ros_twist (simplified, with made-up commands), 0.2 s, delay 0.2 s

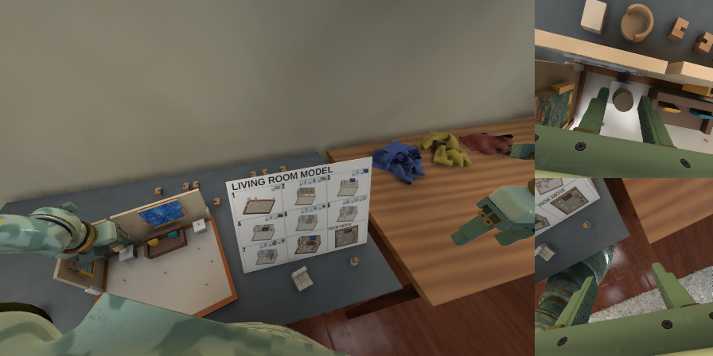R 338 -333 321, -1 -1 -100, 20 -98 1, 70. L 244 488 112, 24 16 -96, 59 -81 1, 38. Base. Head 12 49. Camera 118 16 649, 65 13 -75, 20 -98 0

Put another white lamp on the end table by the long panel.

right_twist: {linear: {x: 0.000, y: 0.000, z: 0.000}, angular: {x: 0.00, y: 0.00, z: 0.00}}
right_gripper: {position: 0.070}
left_twist: {linear: {x: 0.044, y: -0.083, z: 0.152}, angular: {x: -0.06, y: 0.16, z: -0.53}}
left_gripper: {position: 0.042}
cmd_vel: {linear: {x: 0.000, y: 0.000}, angular: {z: 0.00}}
head: {pan: 0.00, tilt: 0.00}
